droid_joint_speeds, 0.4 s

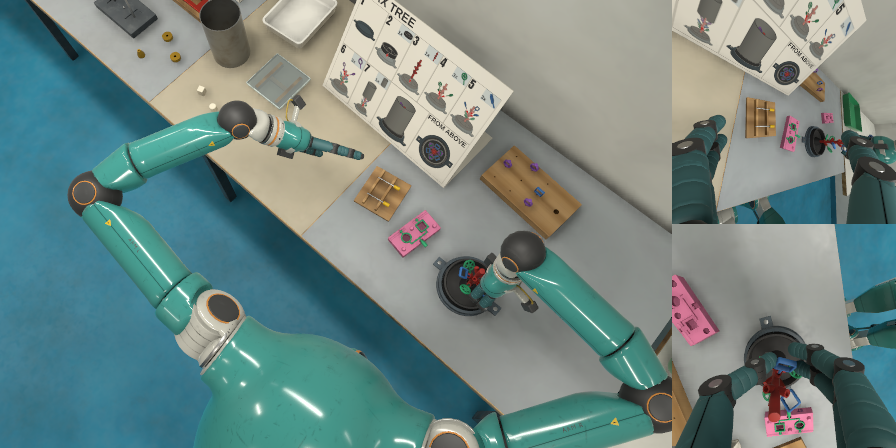R joints 119 79 -73 121 -69 96 97, 407 -208 127, -9 -6 -99, -90 44 5, 14, tips 0 -16 145, 12 13 145, -12 17 147. L joints 71 99 -31 115 -57 48 -55, 519 210 200, 39 -68 -62, -14 -71 69, 126, tips 0 73 146, 12 -71 147, -12 -72 147. Torso joints 379. Base. Camera 67 -38 1236, 28 16 -95, 46 -89 -1

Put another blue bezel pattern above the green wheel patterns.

[-0.06, -0.01, 0.00, -0.06, 0.01, -0.04, -0.12, 1.00, 0.000, 0.000, 0.000, 0.000, 0.000, 0.000, 0.000, 0.000, 0.000, 0.00, 0.00, 0.00, 0.00, 0.00, 0.00, 0.00, 0.00, 0.000, 0.000, 0.000, 0.000, 0.000, 0.000, 0.000, 0.000, 0.000, 0.000, 0.000, 0.000, 0.000]
